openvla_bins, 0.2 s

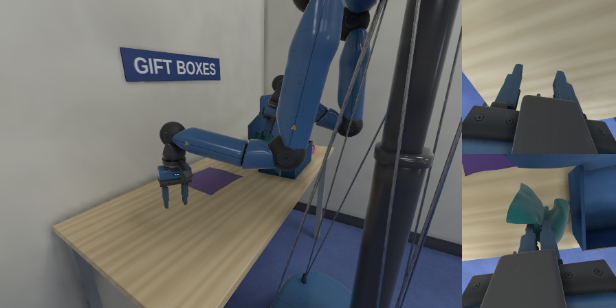R 169 -95 997, -19 90 40, 56 -24 80, 10. L -179 153 694, -6 94 34, 90 -10 42, 48. Base. Camera 471, -4 -95 -31

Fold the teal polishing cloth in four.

141 114 150 136 128 131 15 128 128 128 128 128 128 131 128 128 128
